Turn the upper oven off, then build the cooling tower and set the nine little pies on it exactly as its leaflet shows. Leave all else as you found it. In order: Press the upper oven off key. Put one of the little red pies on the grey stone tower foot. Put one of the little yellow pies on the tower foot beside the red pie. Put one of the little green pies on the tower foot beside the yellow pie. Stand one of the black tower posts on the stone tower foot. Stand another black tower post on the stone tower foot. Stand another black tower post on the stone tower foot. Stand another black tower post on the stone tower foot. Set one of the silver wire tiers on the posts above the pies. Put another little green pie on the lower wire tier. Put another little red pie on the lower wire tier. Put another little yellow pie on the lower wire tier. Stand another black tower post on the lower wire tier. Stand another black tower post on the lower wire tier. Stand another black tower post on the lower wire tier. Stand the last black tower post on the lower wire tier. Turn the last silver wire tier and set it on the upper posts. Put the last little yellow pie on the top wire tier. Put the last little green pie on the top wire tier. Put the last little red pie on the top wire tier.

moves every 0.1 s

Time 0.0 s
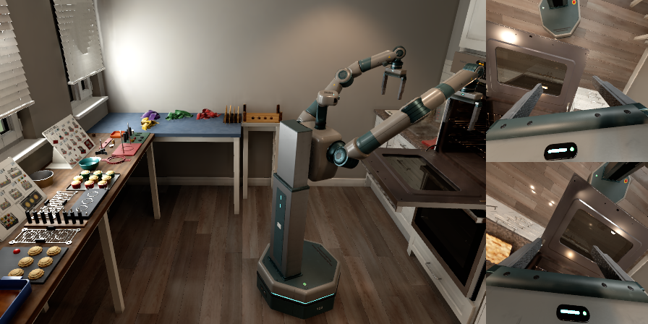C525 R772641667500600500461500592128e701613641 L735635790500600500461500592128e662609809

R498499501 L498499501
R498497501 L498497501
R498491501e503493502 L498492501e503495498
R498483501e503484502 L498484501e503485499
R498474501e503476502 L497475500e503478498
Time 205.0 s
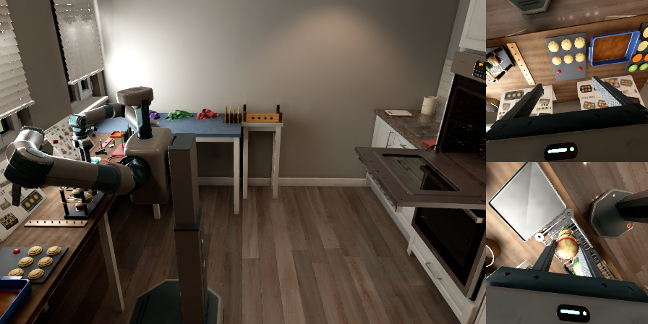C525 R283715692500600500571500430054e324650767 L286678551467594500501500400127e349610477

hold
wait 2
R501499500
hold
hold
R501490500
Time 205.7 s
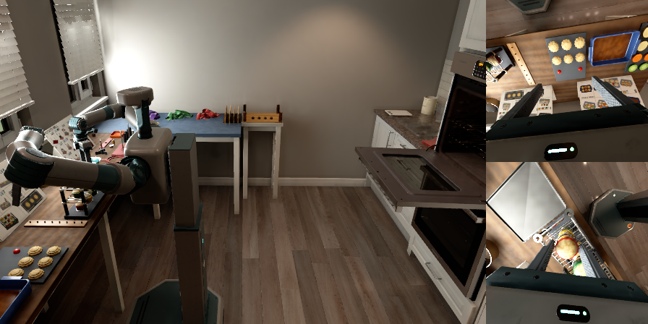C525 R283717692500600500571500430064e324651767 L286678551467594500501500400127e349610477

R501479500500501501500
R503466500500505501500e503484500
R505457500499511502500e506479500
R508458501499516502500e508479501
R509464501499519502540
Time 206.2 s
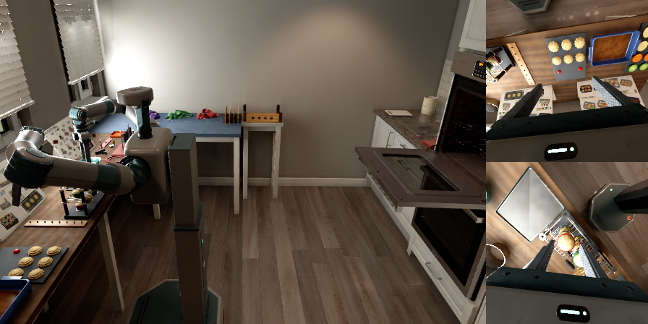C525 R284703693498600499562501421067e326645767 L286678551467594500501500400127e349610477

R510472502499521502540
R510478501499522502540
R510482502499522502524
R510484501499522502500
R510486501499522502500
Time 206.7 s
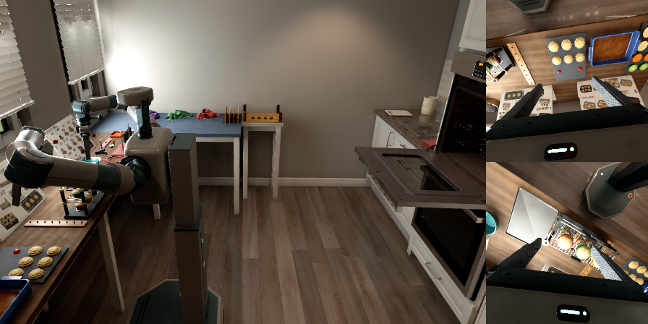C525 R288694693494600499534501406128e330640768 L286678551467594500501500400127e349610477

R510488501499522502500
R509490502499522502500
R509492502499520502500
R508494501499516501500
R506496501499512501500
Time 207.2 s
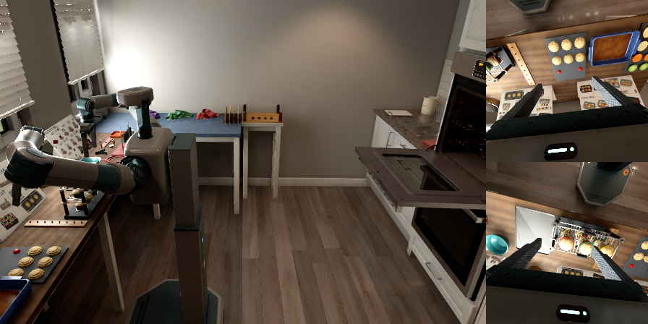C525 R291691694491600500507500400128e333639770 L286678551467594500501500400127e349610477

hold
hold
R502499500500501500500
hold
hold
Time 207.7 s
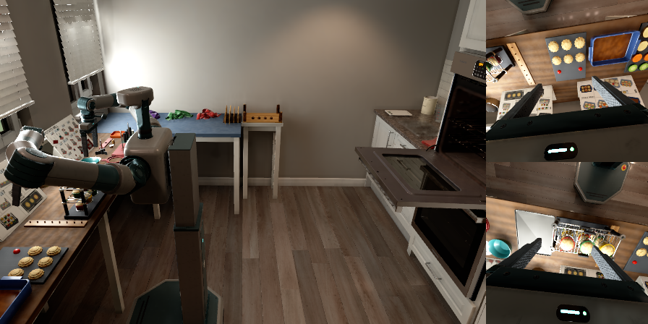C525 R292691694491600500502500400128e333638770 L286678551467594500501500400127e349610477

hold
hold
hold
hold
hold
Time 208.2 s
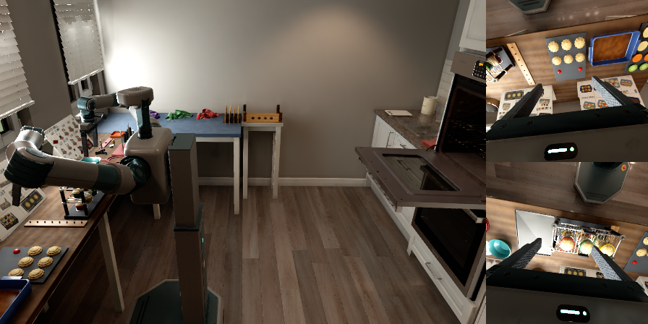C525 R292691694491600500502500400128e333638770 L286678551467594500501500400127e349610477

done
